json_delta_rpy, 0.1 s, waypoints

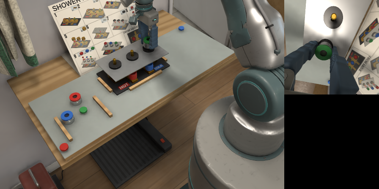R 596 -53 120, 0 -1 -100, 100 3 0, 41. Camera -152 469 773, 57 -38 -73, -58 -81 -4

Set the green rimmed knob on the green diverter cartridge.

{"arm": {"position": {"x": 0.3, "y": 0.0, "z": -1.1}, "rotation": {"roll": -0.1, "pitch": -0.3, "yaw": 0.3}, "grip": 0.57}}
